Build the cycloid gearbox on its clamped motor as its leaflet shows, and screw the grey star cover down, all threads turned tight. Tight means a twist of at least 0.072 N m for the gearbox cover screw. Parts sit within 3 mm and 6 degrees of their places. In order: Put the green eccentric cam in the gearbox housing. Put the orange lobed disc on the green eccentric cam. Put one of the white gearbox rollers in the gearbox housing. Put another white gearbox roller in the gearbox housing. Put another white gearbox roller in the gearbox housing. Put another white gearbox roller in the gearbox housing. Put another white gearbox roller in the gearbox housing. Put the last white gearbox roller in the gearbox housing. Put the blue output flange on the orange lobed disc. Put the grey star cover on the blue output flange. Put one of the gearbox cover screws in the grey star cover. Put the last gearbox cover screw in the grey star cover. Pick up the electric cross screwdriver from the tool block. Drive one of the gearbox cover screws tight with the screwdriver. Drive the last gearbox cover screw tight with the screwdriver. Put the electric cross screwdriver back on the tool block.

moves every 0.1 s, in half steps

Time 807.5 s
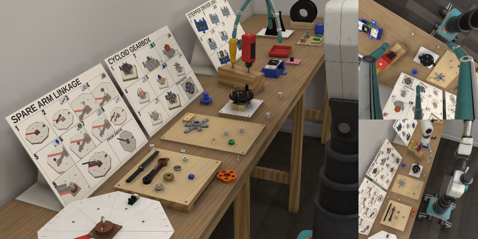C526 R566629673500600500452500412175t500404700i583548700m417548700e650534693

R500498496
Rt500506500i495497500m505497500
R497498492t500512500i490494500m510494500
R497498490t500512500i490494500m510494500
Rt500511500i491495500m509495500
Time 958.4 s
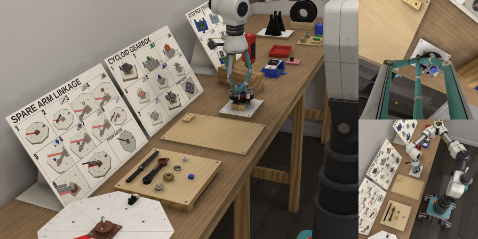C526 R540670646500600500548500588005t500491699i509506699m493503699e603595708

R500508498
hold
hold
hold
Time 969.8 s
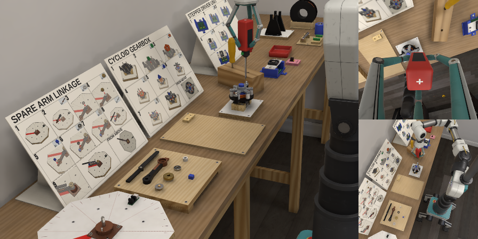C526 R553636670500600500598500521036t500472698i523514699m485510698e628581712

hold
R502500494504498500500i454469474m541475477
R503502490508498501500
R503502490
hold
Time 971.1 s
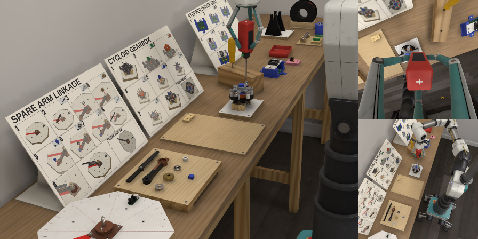C526 R553637669500600503598499522036t500472698i523514699m485510698e627581712

R502502496
R502502496
R502502496
R502502496t500534489i454468474m540474478
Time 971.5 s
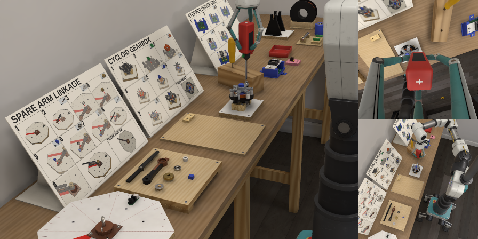C526 R554638669500600504598499522036t500472698i523514699m485510698e627582712

R500502496
R500502498
R500502498
hold
R500496496
hold
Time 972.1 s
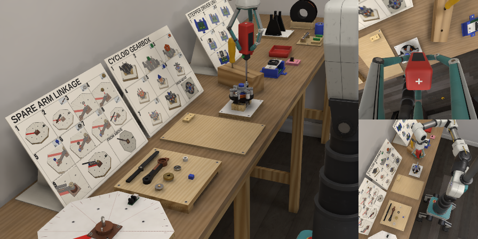C526 R553639669500600503598499522036t500471698i523513699m484509698e627582712

hold
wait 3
R502498498
R502502498
R502504498t501535488i454468473m540476478
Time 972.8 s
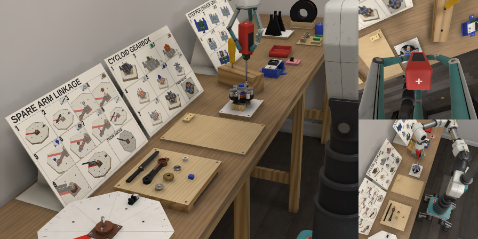C526 R553639669500600503598499522036t500471698i523513699m484509698e627582712

R500506498
R500506498
R500506498500502498500
hold
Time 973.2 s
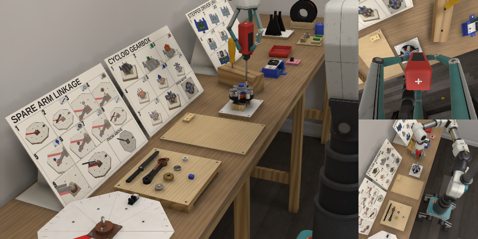C526 R553639669500600503598499521036t500471698i523513699m485509698e627582712

Rm539476479
hold
R502508498
R502508498500502500500
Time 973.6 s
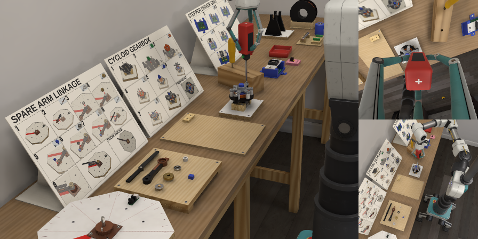C526 R553639669500600503598499521036t500471698i523513698m485509698e627582712

R502506498
hold
hold
R500508498502502498500
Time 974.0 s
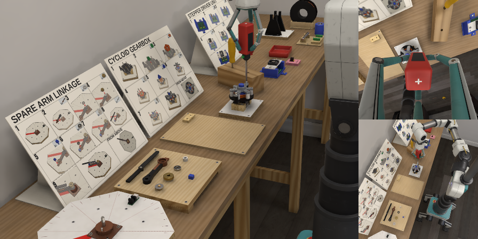C526 R553639669500600503598499520036t500471698i523513698m484509698e627582712

hold
hold
hold
R502506498500502500500t501535488m538477480
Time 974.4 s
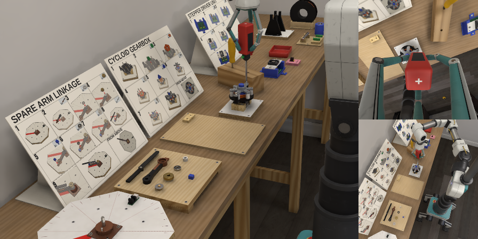C526 R553639669500600504598499519036t500471698i523513698m485509698e627582712

hold
hold
R502508498
R502508498500502498500
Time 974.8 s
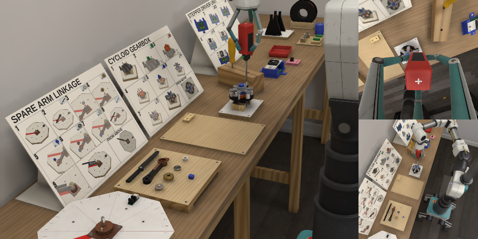C526 R553639669500600504598499519036t500471698i523513698m484509698e627582712

hold
hold
hold
hold
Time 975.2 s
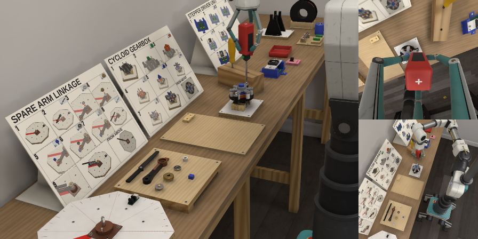C526 R553640669500600503598499518036t500471698i523513698m484509698e627583712

R500506498500502500500
hold
R502508498
Rt501536488i454468473m537477481
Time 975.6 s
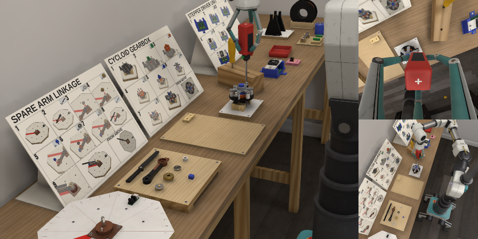C526 R553640669500600503599499517036t500471698i523513698m484509698e627583712

R502508498502502498500
hold
hold
hold
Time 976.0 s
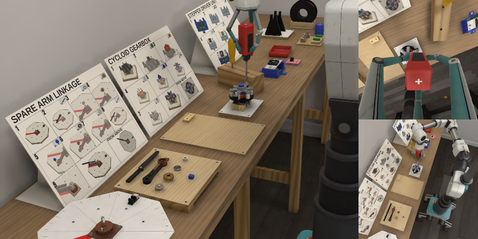C526 R553640669500600504599499517036t500471698i523513698m484509698e627583712

hold
hold
hold
hold
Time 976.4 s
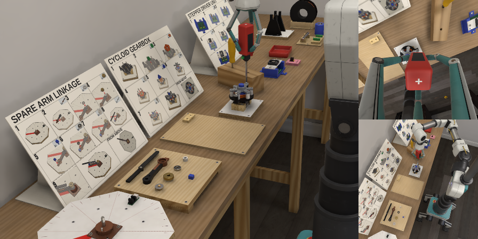C526 R553640669500600504599499516036t500471698i523513698m484509698e627583712

R502504498500502500500
hold
hold
hold
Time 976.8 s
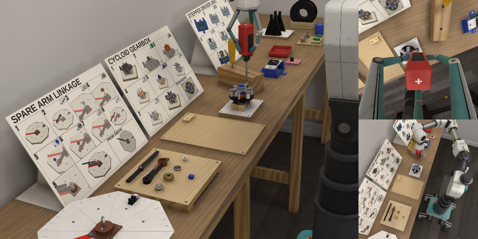C526 R553640669500600503599499516036t500471698i523513698m485509698e627583712

R500504498500502498500
hold
hold
hold
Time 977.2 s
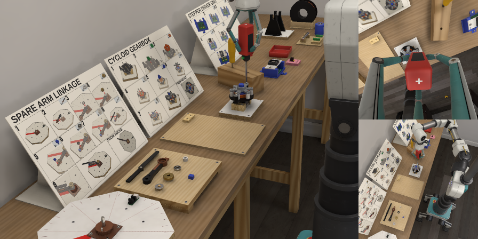C526 R553640669501600503599499516036t500471698i525512698m486510698e627583712

R502502498t501535488i453470473m534475482
R500496498500500500500t501535488i450472473m530473482
Rt501535489i445476473m524469484
Rt501533489i440481473m517465485
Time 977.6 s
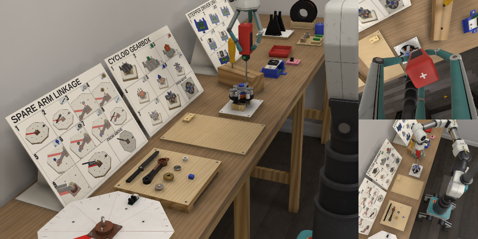C526 R554640669500600503598499517039t500474697i537504699m499515696e628583712

Rt502532490i437485473m512463486
Rt502531490i435487472m509461486
R498494500502502500500t502531490i434489472m509459486
R498494500502496500500t502531490i433490472m508457486
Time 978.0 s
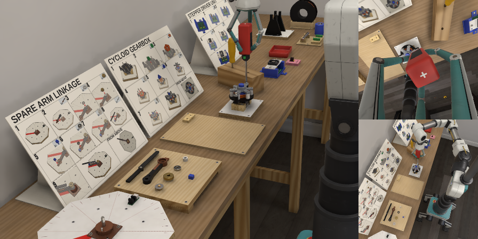C526 R554640669500600502598499519039t500474697i537504699m500515696e628583712

R500494500502486500500t502531490i433491472m508456485
R502496500502474498500t502532490i432491472m509455484
R502496500502466500500t502532490i433491471m511455483
R502496498502466500500t502532490i433489470m513455482
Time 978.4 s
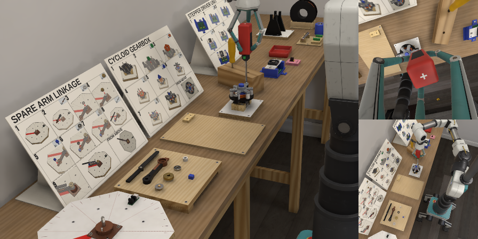C526 R553640669500600503595499533037t500474697i532510699m494515697e628583712

R504496498502472500500t502532489i432486467m516455481
Rt502532489i434485468m519455480
R502496496502494500500t502534489i441481470
Rt502535488i444481471
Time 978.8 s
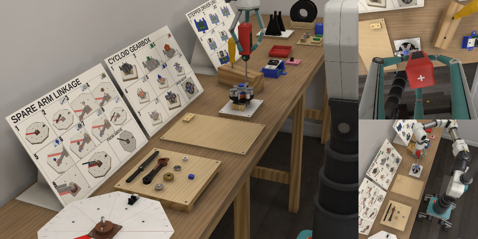C526 R554640670499600503589499546034t500472698i523515698m489510698e629583712

Rt502535488
Rt502535488i445481471m523460480
Rt502535488
R500498496500500500500t502535488i446480472
R500498496500490500500t502536488m523460480
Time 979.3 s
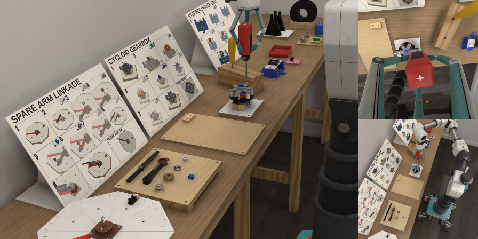C526 R554640670499600503588499547034t500471698i522515698m488509698e629583712

R500498496502478500500t502536488
R500498496502468500500t502536488
R502496496502464500500t502536488i449478473m524462481
R502496496500466500500t502536488i452477474m526464481
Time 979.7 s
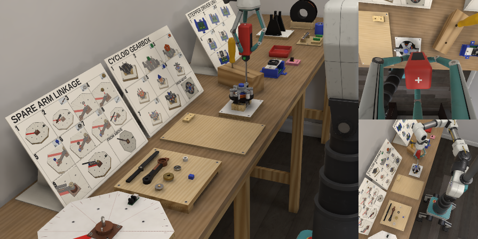C526 R554640670499600503579499561034t500471698i516517697m483506698e629584712

R502496498500476500500t502536488i456476475m529466481
R502498496t502537488i459475476m531469481
Rt502537488i461473476m533471481
R502496496t502537487i463472476m534472481
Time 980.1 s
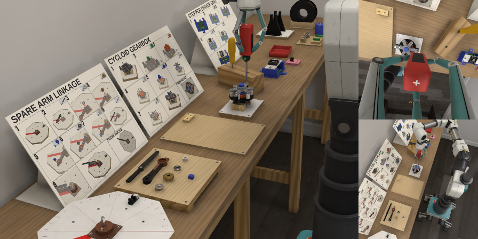C526 R554640670499600502571500570035t500470698i512517696m480504699e629584712

R502496496502502500500t501537487i463471477m534473481
Rt501537488i464470477
Rt501537488i465469477m535475482
R500496498502498500500t501537488i465468477
R500496498502494500500t501537487i466467477m535476482
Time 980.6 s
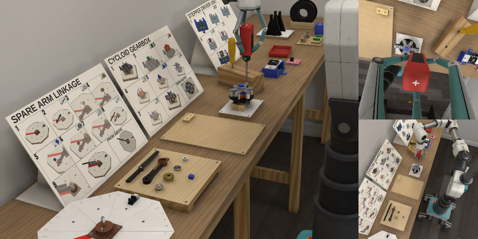C526 R554640670499600502571499571035t500470698i512516696m480503699e629584712

R500496498502488500500t501537487i467466477m536477482
R500496500502486500500
R500496498502484500500t501539487i469464478m537480483
R500496498502486500500
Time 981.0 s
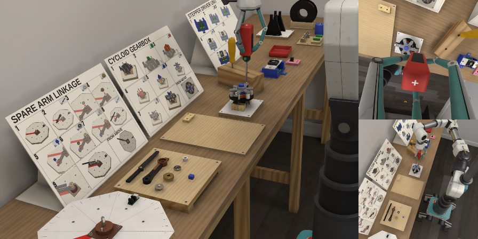C526 R554640670499600503565499576035t500469698i512516696m480503699e629584712

Rt500539487i471462478m538483483
hold
Rt500538487i472461478m538483483
Ri472460477m538484483
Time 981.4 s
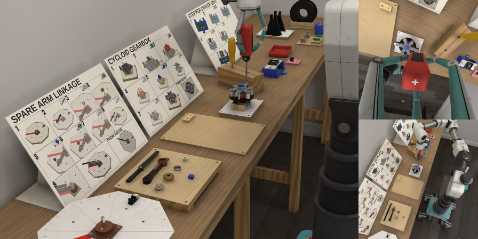C526 R554640670499600503563499578034t500469698i514515697m481504699e629584712

hold
Rt500539487i471459477m537484483
R500482496500504500500
R499460490500512500500e500482500
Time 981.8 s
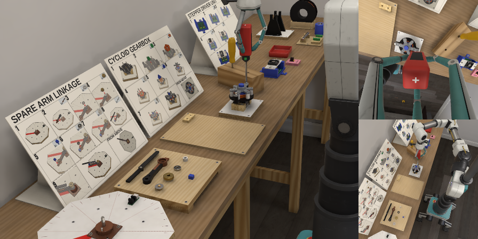C526 R554640670499600503564499577034t500468698i518513697m484505698e629584712

R487442467500526502500
R473434438500540502500
R459454410498550500500m530481485
R450474396498556500500
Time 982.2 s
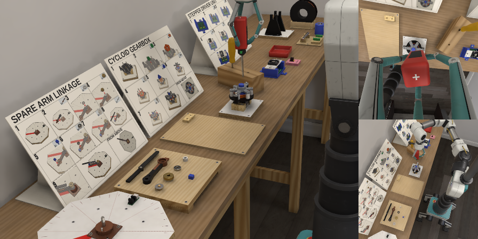C526 R549631661499600502579500561034t500468698i524510698m489507698e620580711

R452494396498556500500i461464476m526480486e403480480
R461512409498550502500
R473524434498538502500
R485530461498526502500m525480486
